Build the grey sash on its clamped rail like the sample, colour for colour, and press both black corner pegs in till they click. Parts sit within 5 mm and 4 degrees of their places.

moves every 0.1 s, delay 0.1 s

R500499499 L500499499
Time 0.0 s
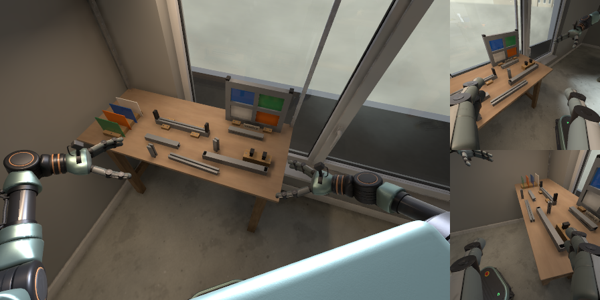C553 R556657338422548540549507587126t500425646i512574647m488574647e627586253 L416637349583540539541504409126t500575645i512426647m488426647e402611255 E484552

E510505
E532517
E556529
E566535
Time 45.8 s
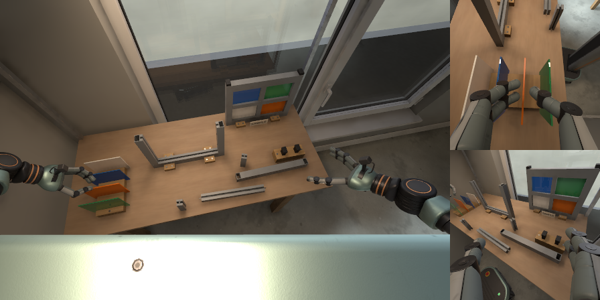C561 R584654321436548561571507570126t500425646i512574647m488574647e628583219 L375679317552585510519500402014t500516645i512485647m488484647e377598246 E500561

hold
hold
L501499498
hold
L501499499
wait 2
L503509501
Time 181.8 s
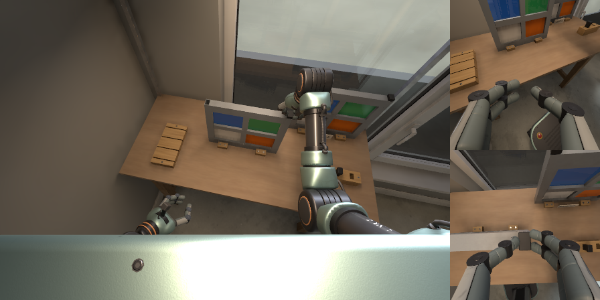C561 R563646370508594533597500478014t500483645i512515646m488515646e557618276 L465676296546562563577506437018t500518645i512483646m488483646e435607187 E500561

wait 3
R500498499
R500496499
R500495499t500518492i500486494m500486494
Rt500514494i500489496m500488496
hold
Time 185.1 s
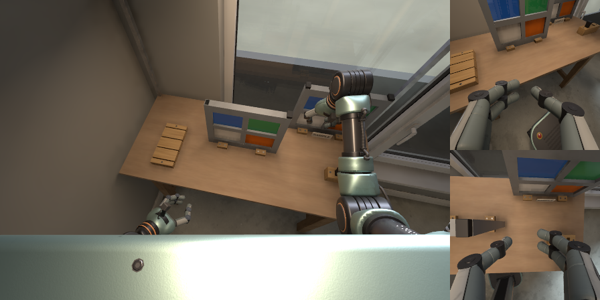C561 R587647358511596524598493483041t500470646i512528647m488528647e580618270 L465676296546562563577506437018t500518645i512483646m488483646e434607186 E500561

R538533476498501501500
R538534476498501501500
R537535475497501502500
R536535475497502502500
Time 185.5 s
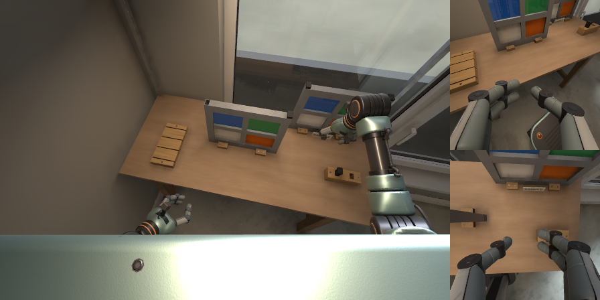C561 R604661349511597521598493482041t500470646i512528647m488528647e595616258 L465676296546562563577506437018t500518645i512483646m488483646e435607186 E500561

R535535475497502503500
R532535476498502503500
R527531480498502503500
R522528483499502503500
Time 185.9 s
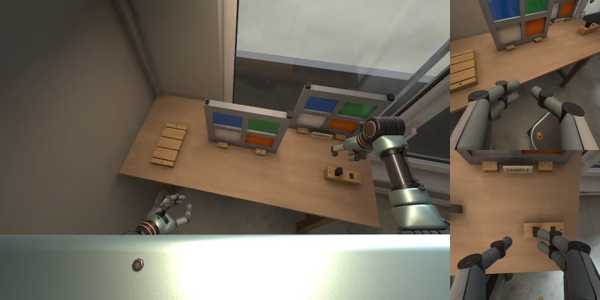C561 R619677338507598516598496480041t500470646i512528647m488528647e605612250 L465676296546562563577506437018t500518645i512483646m488483646e434607187 E500561

R515520489
R509516493500501501500
R503508497
R500502499
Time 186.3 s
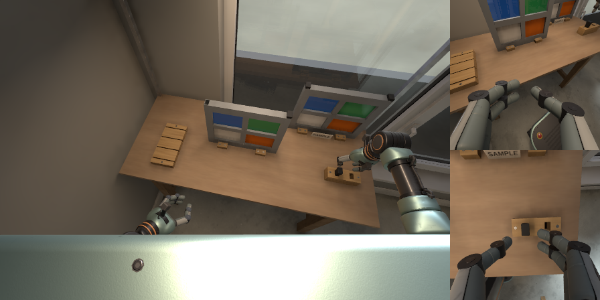C561 R625685334504599515598499478041t500470646i512528647m488528647e605611249 L465676296546562563577507437018t500518645i512483646m488483646e434607187 E500561

hold
hold
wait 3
R498499500
hold
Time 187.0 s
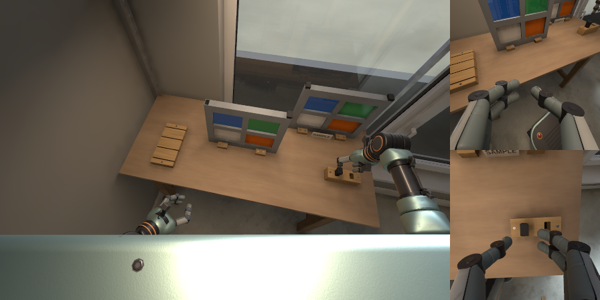C561 R625686334504599515597499478041t500470646i512528647m488528647e605612249 L465676296546562563577507437018t500518645i512483646m488483646e434607187 E500561

hold
R499498499
hold
R499500499
R499510500
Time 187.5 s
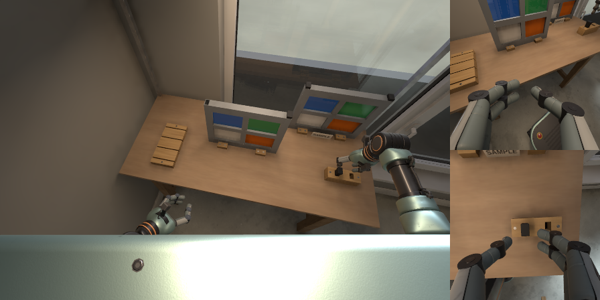C561 R625686334504599515597499478041t500470646i512528647m488528647e605612249 L465676296546562563577506437018t500518645i512483646m488483646e434607187 E500561

R499520502501501501500t500505500i500496500m500495500
R500527503t500504499i500497499m500497499
R500527503t500511497i500492498m500491498
R500523502t500503499i500498499m500498499
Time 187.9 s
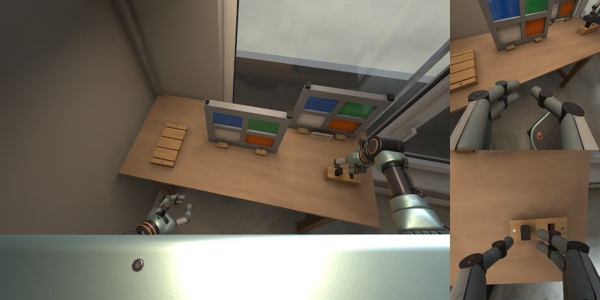C561 R625695335503599516597500477034t500474645i512525646m488525647e601614253 L465676296546562563577507437018t500518645i512483646m488483646e434607187 E500561

R499516501t500509498i500494499m500493499
R499508500t500498501i500500501m500501501
Rt500504500i500497500m500497500
Rt500496502i500502501m500503501
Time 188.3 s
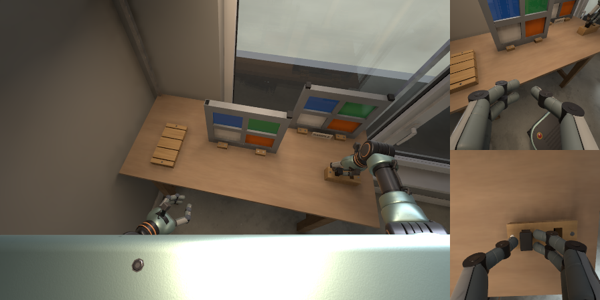C561 R625701336503599516597500477024t500480644i512521646m488520646e599615256 L465676296546562563577506437018t500518645i512483646m488483646e434607186 E500561

Rt500497501
hold
Rm500501500
Rt500504500i500497500m500496500
Rt500505500i500496500m500495500
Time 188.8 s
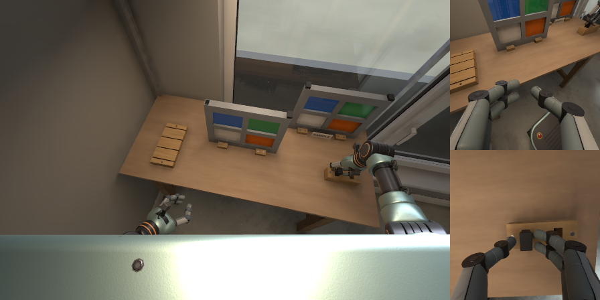C561 R625701336504599516597500477028t500477645i512522646m488522647e599615256 L465676296546562563577506437018t500518645i512483646m488483646e434607186 E500561

Rt500505500m500495500
Rt500505500i500496500m500495500
Rt500505500i500496500m500495500
Rt500501500i500496500m500499500
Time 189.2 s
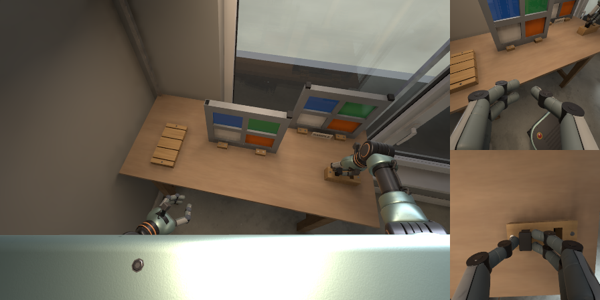C561 R625701336504599516597500477018t500482646i512518646m488517647e599615256 L465676296546562563577507437018t500518645i512483646m488483646e434607187 E500561

Rt500506498i500496499m500495498
R500499499t500520490i500486494m500484493
Rt500532481i500477489m500475488
Rt500534479i500474487m500473486
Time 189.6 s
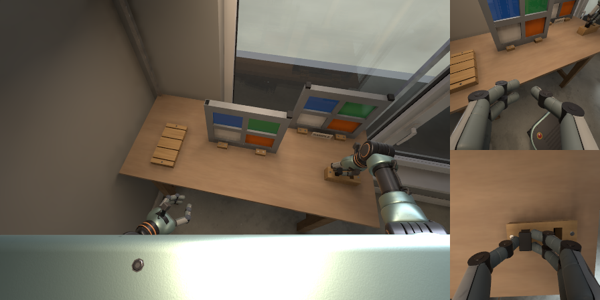C561 R625701335504599516597500477015t500485645i512516646m488516646e599615256 L465676296546562563577506437018t500518645i512483646m488483646e434607187 E500561

Rm500472486
Rt500532481
Ri500474487
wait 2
R499488499
R498477500
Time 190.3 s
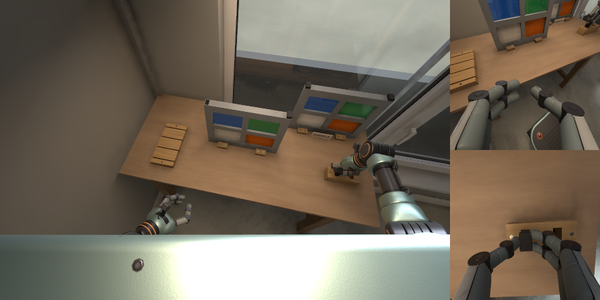C561 R625701335504599516597500477013t500486644i512516646m488516646e599615256 L465676296546562563577506437018t500518645i512483646m488483646e434607186 E500561

R498470501500501500500
R496468504500502500500
R487467513500505500500
R477466525501508500500
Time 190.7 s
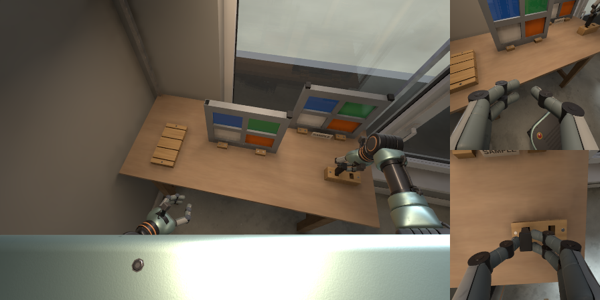C561 R623687338505599516596500473013t500486644i512516646m488516646e602613253 L464676296546562563577507437018t500518645i512483646m488483646e434607187 E500561

R469466532501508500500
R466466535500507500500
R465465535500506500500
R465466533500505500500
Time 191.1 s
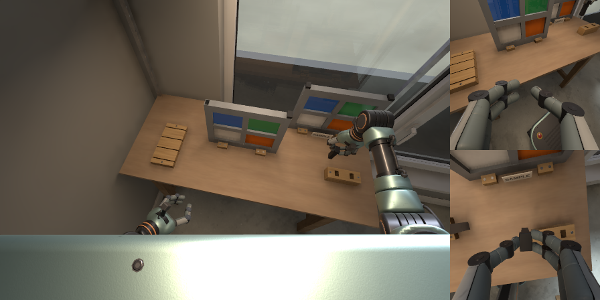C561 R612675350506599516593500465013t500486644i512516646m488516646e597614261 L465676296546562563577507437018t500518645i512483646m488483646e435607186 E500561

R463464532501504500500
R463465531500503500500
R463465529500502500500
R461464530500502500500
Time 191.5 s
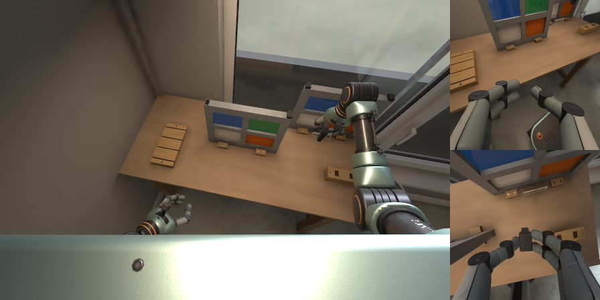C561 R598661364507598516591500459013t500486644i512516646m488516646e586614274 L465676296546562563577507437018t500518645i512483646m488483646e435607186 E500561

R461464528
R461463527
R461464525500500499500
R459463525
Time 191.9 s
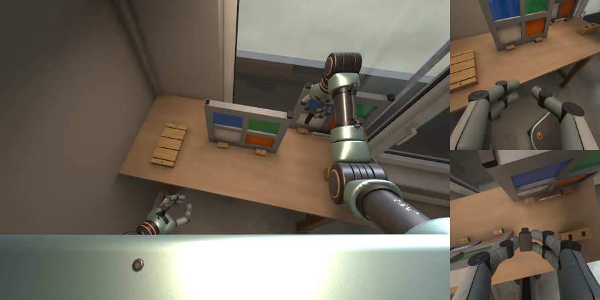C561 R583647376507598516591500458013t500486644i512516646m488516646e574608287 L465676296546562563577506437018t500518645i512483646m488483646e435607186 E500561

R459463523
R459462521
R459463518
R459463516500499499500
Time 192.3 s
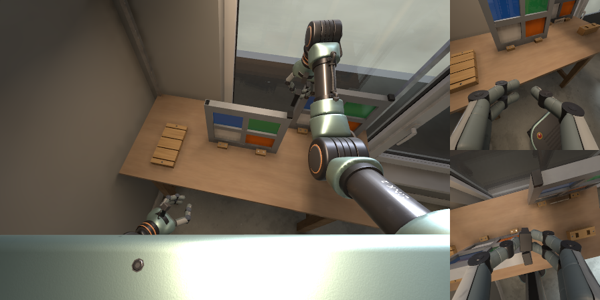C561 R566632386508598516591499458013t500486644i512516646m488516646e561599299 L465676296546562563577506437018t500518645i512483646m488483646e435607186 E500561

R463468512
R467472508500500500500
R475480504500501500500
R482485501
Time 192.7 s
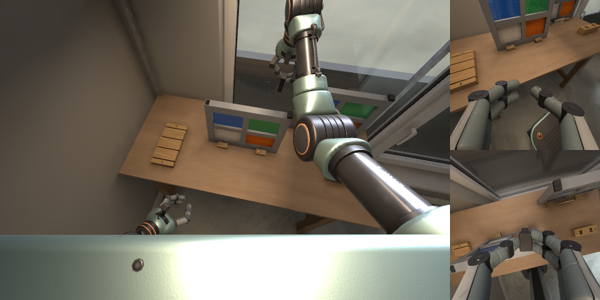C561 R550619391509598515591498458013t500486644i512516646m488516646e550587307 L465676296546562563577506437018t500518645i512483646m488483646e435607186 E500561

R492493499500501500500
R498497499
hold
hold
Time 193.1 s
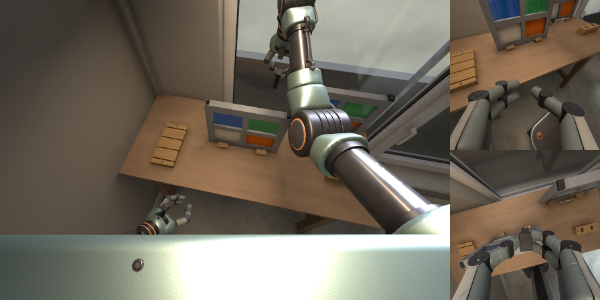C561 R548617391509598515590498457013t500486644i512516646m488516646e548586307 L465676296546562563577506437018t500518645i512483646m488483646e435607186 E500561

Rt500531482i500473487
hold
R501499498
R502499498
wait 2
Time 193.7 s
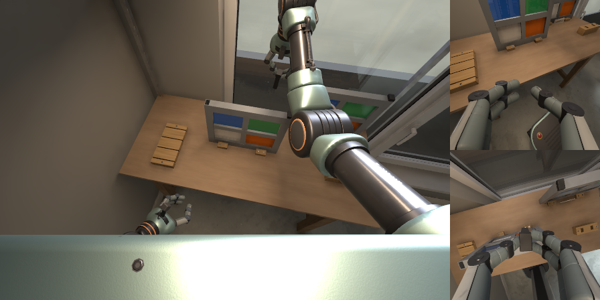C561 R548618391509598515590498457013t500486644i512516646m488516646e548586307 L465676296546562563577506437018t500518645i512483646m488483646e435607186 E500561

hold
B499504504
B496515516
B491531532
B487545546
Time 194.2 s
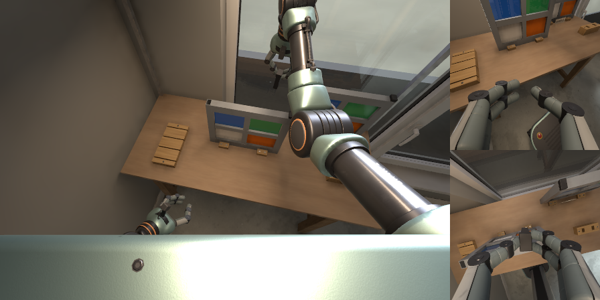C561 R548618391509598515590499457013t500486644i512516646m488516646e546586307 L464676296546562563577507437018t500518645i512483646m488483646e433607186 E500561

B484552553
B485550551
B487542543
B492527528
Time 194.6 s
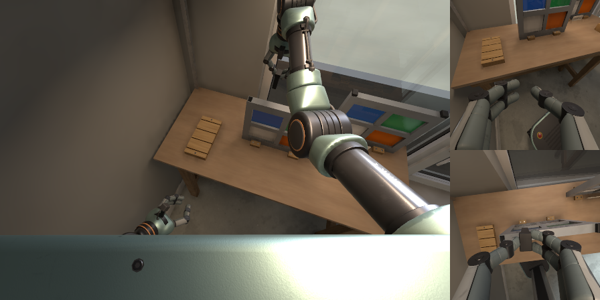C561 R549617391510598515591498458013t500486644i512516646m488516646e548586307 L466676295547562563577506437018t500518645i512483646m488483646e436607184 E500561

B497510512
hold
hold
hold
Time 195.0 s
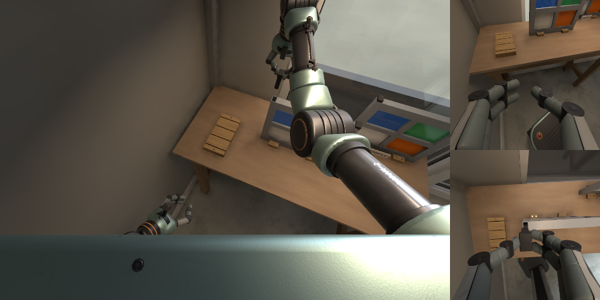C561 R550618392509598515590498457013t500486644i512516646m488516646e550586308 L466676296546562563577507437018t500518645i512483646m488483646e436607187 E500561

hold
hold
hold
hold
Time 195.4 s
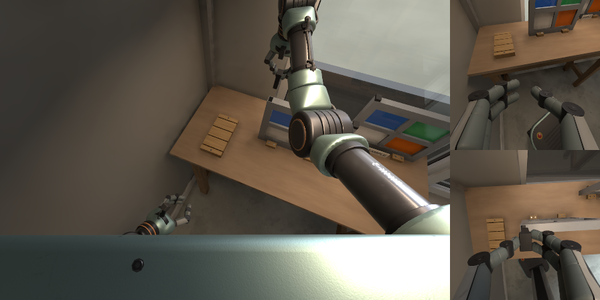C561 R548618391509598515590498457013t500486644i512516646m488516646e548586307 L465676295546562563577506437018t500518645i512483646m488483646e435607185 E500561

hold
hold
R502509500
R500517500500499500500
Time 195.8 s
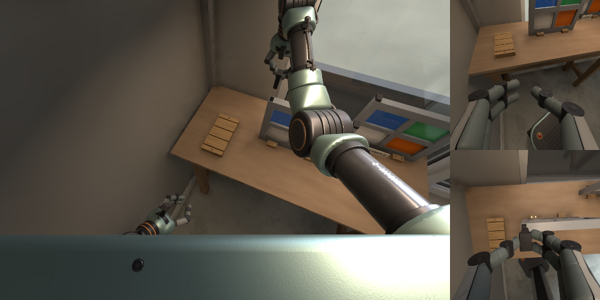C561 R548618391509598515590498457013t500486644i512516646m488516646e548586307 L465676296546562563577506437018t500518645i512483646m488483646e434607186 E500561

R499524499
R500524499500499499500
R501522498
R502516499
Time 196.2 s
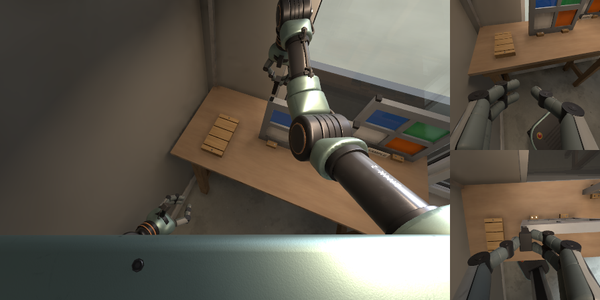C561 R549626392509598515591498458013t500486644i512516646m488516646e549588306 L465676296546562563577506437018t500518645i512483646m488483646e435607186 E500561

R501508499
hold
hold
hold
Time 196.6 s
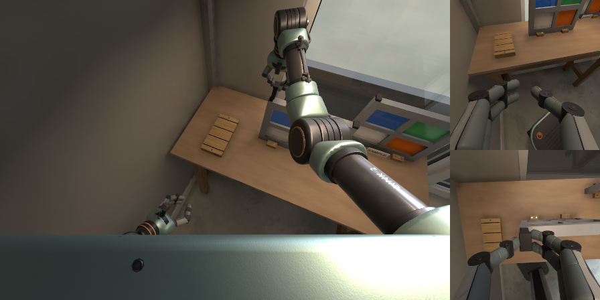C561 R549631392510598515591497459013t500486644i512516646m488516646e549590305 L465676296546562563577506437018t500518645i512483646m488483646e435607186 E500561

hold
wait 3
Rt500530483i500473486
R500498499
hold
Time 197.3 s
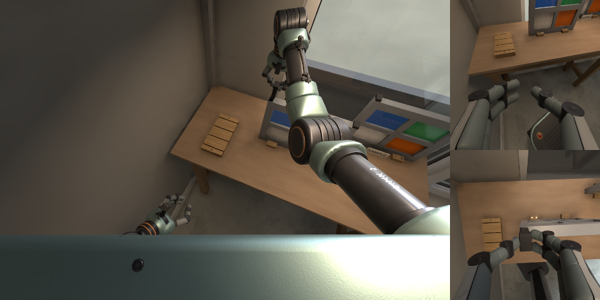C561 R549631392510598515591497459013t500485644i512516646m488516646e549590305 L465676296546562563577506437018t500518645i512483646m488483646e435607186 E500561

hold
R500499499
hold
R499500499
R498503499499500501500
R498506498
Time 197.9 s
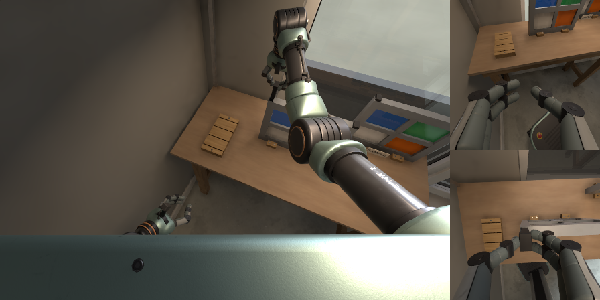C561 R548631392510598515591497459013t500485644i512516646m488516646e549589305 L465676296546562563577506437018t500518645i512483646m488483646e435607186 E500561

R499506498
R500505498
R500504499
R500504499
